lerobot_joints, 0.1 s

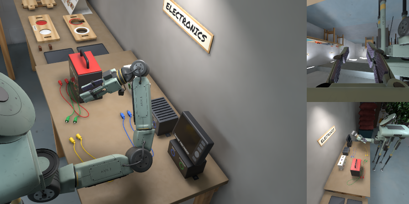R joints 9 85 -42 90 -28 108 135, 470 259 318, -85 25 -46, -28 -96 -1, 50. Torso joints 593. Base. Camera 210 -703 1146, 39 64 -66, 89 -44 10
{"j1.pos": 8.9, "j2.pos": 85.2, "j3.pos": -42.1, "j4.pos": 90.2, "j5.pos": -27.8, "j6.pos": 108.2, "j7.pos": 134.5, "grip.pos": 42, "t1.pos": 592.9, "forward.pos": 0.0, "left.pos": 0.0, "turn_left.pos": 0.0}

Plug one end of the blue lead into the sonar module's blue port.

{"j1.pos": 18.3, "j2.pos": 86.2, "j3.pos": -46.8, "j4.pos": 95.6, "j5.pos": -42.4, "j6.pos": 102.0, "j7.pos": 132.6, "grip.pos": 42, "t1.pos": 594.6, "forward.pos": -0.1, "left.pos": 0.1, "turn_left.pos": 0.0}
